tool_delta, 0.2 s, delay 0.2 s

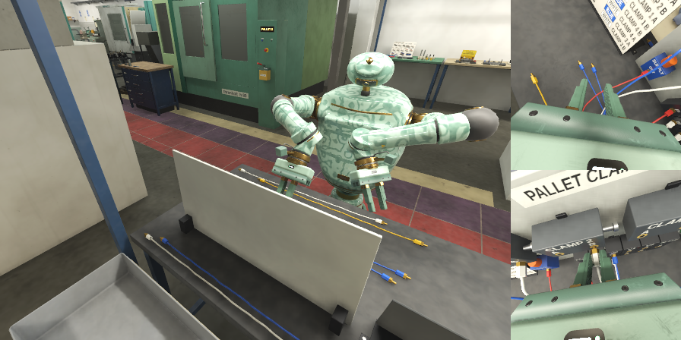R 71 462 578, -37 77 -52, -80 1 60, 15. L 372 501 599, 17 76 -62, -97 0 -26, 31. Base. Camera 701, -1 52 86, 100 1 0

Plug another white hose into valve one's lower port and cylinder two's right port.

R512500509500501500485 L500500500 B500500500
